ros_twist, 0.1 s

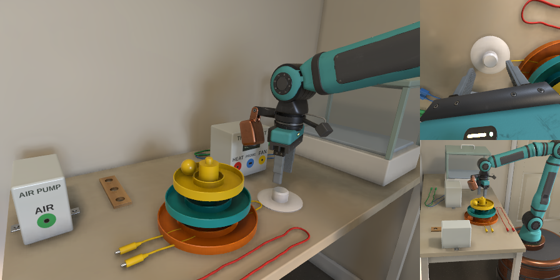R 493 33 78, 0 0 -100, -38 92 0, 68. Camera 107 513 349, 79 -53 -31, -55 -84 3

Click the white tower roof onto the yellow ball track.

twist: {linear: {x: 0.005, y: 0.003, z: -0.108}, angular: {x: 0.00, y: 0.00, z: 0.00}}
gripper: {position: 0.068}
